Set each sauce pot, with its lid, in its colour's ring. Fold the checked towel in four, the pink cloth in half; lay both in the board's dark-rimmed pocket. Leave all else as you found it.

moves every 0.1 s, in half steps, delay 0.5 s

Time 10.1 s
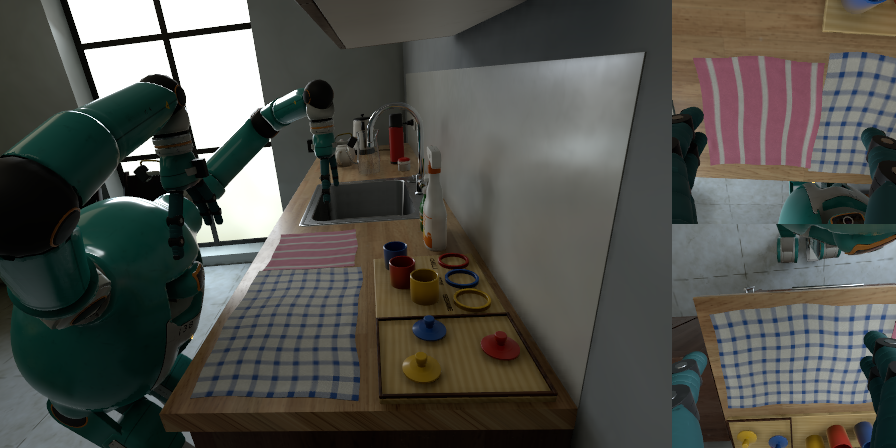C522 R429556403500600500508500600126t500425646i512574647m488574647e421518332 L488565480500600500491500400126t500575645i512426647m488426647e443523537

hold
B501502500
B502507500
B504514500
B506521500
B508526500
B509530501
B510532501
B510533500
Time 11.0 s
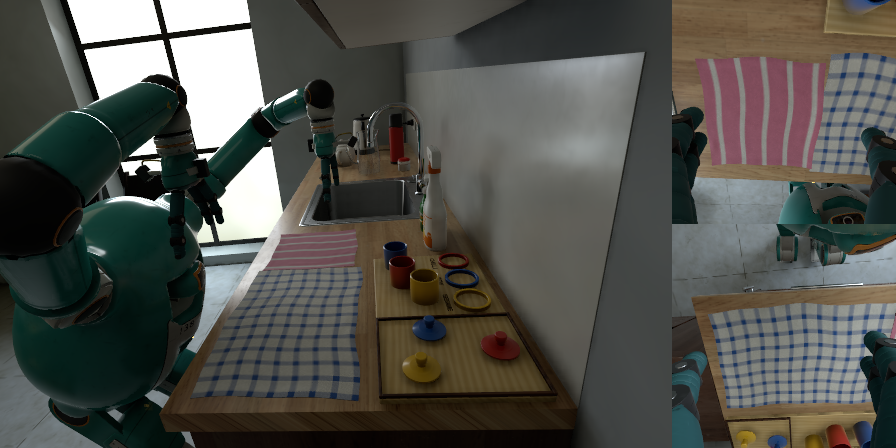C522 R429556404500600500508500600126t500425646i512574647m488574647e421518333 L489564481500600501491501400126t500575645i512426647m488426647e443523538

B509533500
B508530500
B508526500
B507521500
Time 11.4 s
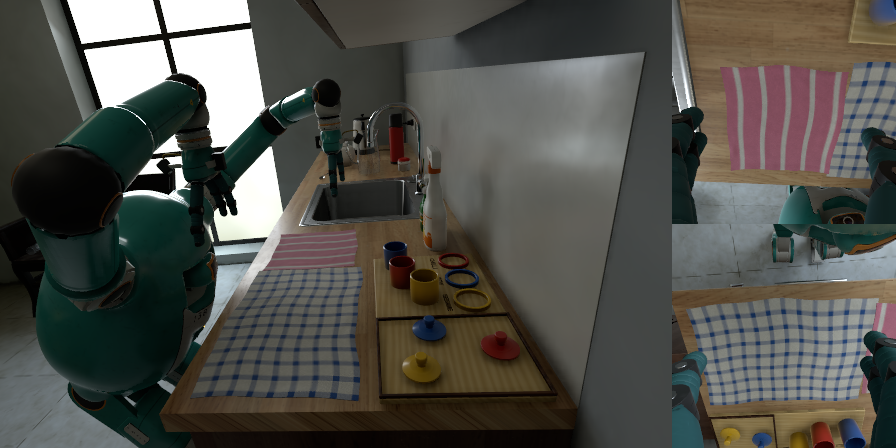C522 R434556416500600500508500600126t500425646i512574647m488574647e426518344 L494565493500600501491501400126t500575645i512426647m488426647e447523549

B505515501
B502508501
hold
hold
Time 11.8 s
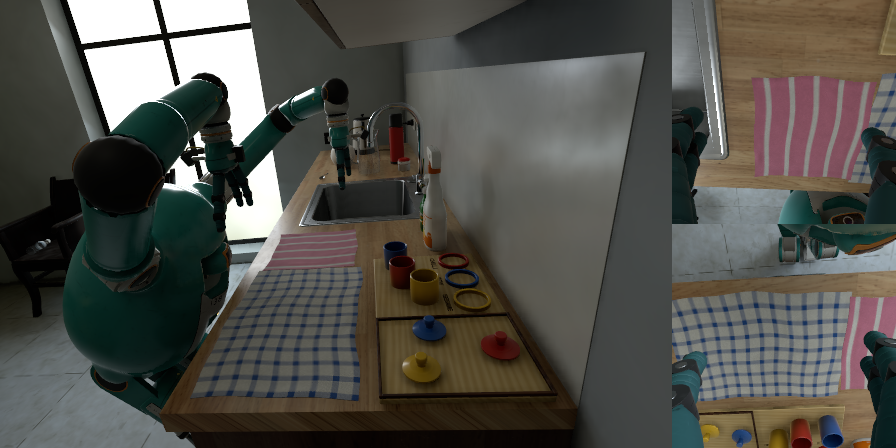C522 R439556430500600499508501600126t500425646i512574647m488574647e431518358 L499565508500600500491500400126t500575645i512426647m488426647e453523563

hold
hold
hold
hold
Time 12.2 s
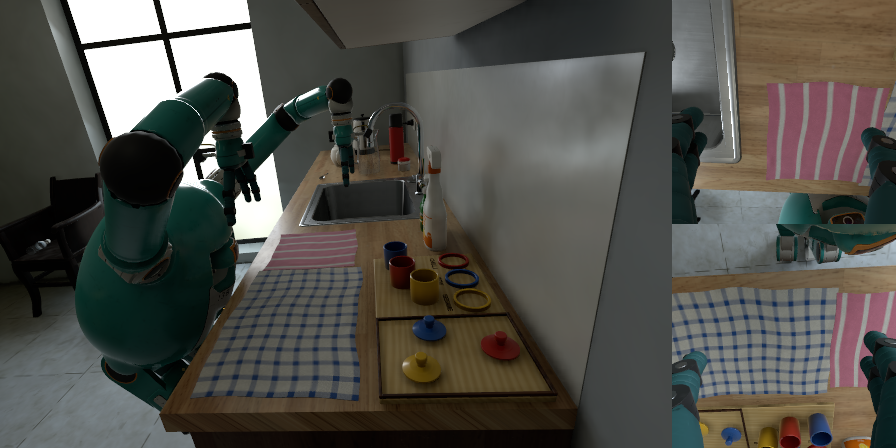C522 R442556436500600499507501600126t500425646i512574647m488574647e434518365 L501565513500600500491500400126t500575645i512426647m488426647e455523570

hold
R512504498502506502500t500503500i500497500m500497500
R528508497504516502500t500512500i500489500m500489500
R548516494506526504500i500489500m500489500
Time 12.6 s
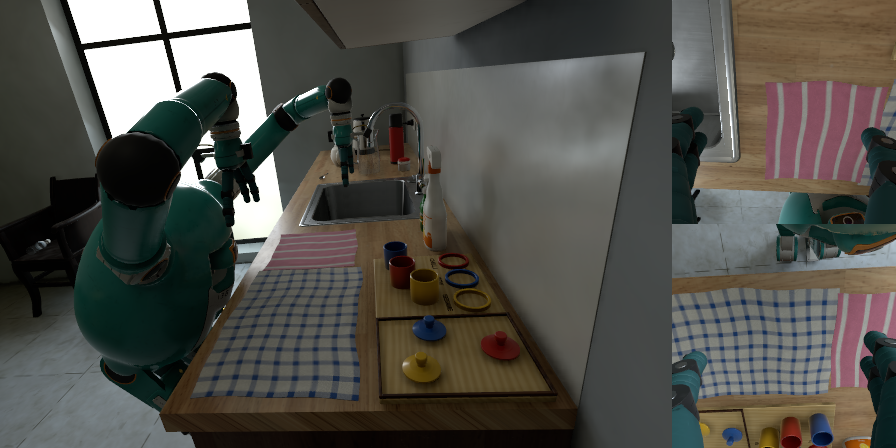C522 R442556435500600500507500600126t500425646i512574647m488574647e434518364 L501565513500600500491500400126t500575645i512426647m488426647e455523569

R564522492506536506500t500510499i500490499m500490499
R576526493508542506500t500507499i500490499m500490499
R580526491510544506500t500506500i500489500m500489500e510520492
R580526491510546506500t500506500i500488500m500488500e508516494
